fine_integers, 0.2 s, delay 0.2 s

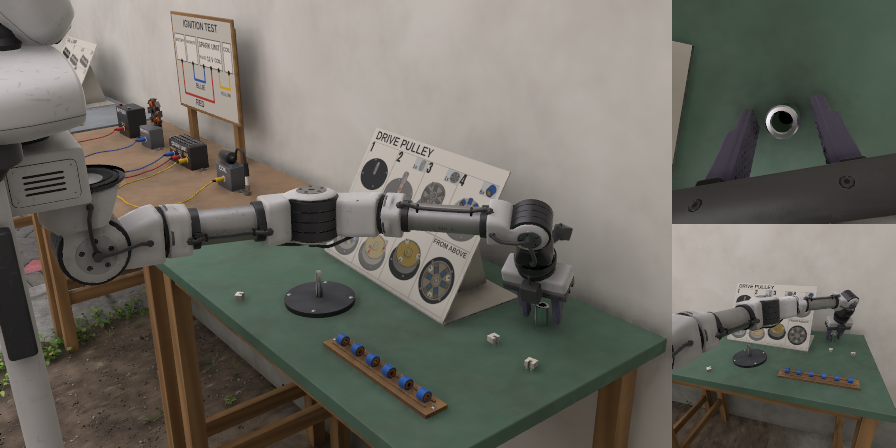R 960 -218 25, 36 21 -91, 49 -87 -1, 46. Base. Camera 104 -1110 676, 42 83 -37, 89 -46 -4
96046,-21826,2477,-28688,-7409,-6273,4599,0,0,0

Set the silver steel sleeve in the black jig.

96045,-21812,2510,-28685,-7413,-6271,1399,4,-20,0
